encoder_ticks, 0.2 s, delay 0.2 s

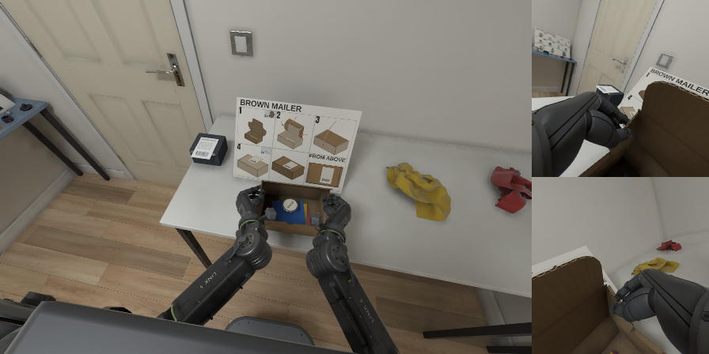R joints -10 11 -30 116 -55 -55 132, 478 -118 150, 83 37 -43, 44 -89 9, 0, tips 15 35 104, 18 49 106, 2 45 106, -10 41 101, -23 41 91. L joints -6 10 -38 113 -58 -61 136, 479 80 149, 82 -37 -42, -45 -89 -8, 0, tips 16 -32 104, 23 -46 107, 3 -42 105, -10 -38 101, -22 -40 92. Torso joints 819. Base. Head 8 52. Camera 123 11 683, 61 9 -79, 14 -99 0
1933,2177,1701,3369,1418,1423,3548,0,15,35,104,18,49,106,2,45,106,-10,41,101,-23,41,91,1983,2163,1616,3330,1384,1358,3592,0,16,-32,104,23,-46,107,3,-42,105,-10,-38,101,-22,-40,92,819,0,0,2048,2140,2640

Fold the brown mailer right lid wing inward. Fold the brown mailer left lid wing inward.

1888,2189,1685,3255,1187,1506,3818,0,13,51,97,17,36,102,4,35,101,-10,40,101,-23,41,91,1945,2184,1589,3220,1188,1422,3831,0,13,-48,97,16,-29,100,3,-39,102,-10,-39,101,-22,-39,92,820,0,0,2048,2140,2640
